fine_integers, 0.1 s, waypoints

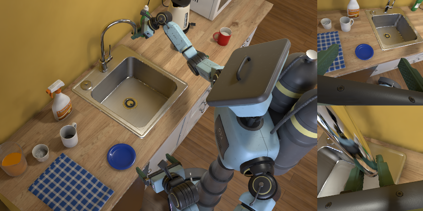R 338 -771 390, 72 -14 -68, -20 -98 0, 23. L 388 93 620, 28 -78 -56, -95 -32 -2, 110. Camera 562 558 1733, -17 -53 -83, -98 17 10
33770,-77056,38975,27948,-2828,12238,2299,38842,9281,62046,19347,-14009,10384,11000

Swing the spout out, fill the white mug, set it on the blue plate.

33642,-71960,38975,27980,-2815,12310,1982,38846,9336,62039,19341,-14005,10387,11000
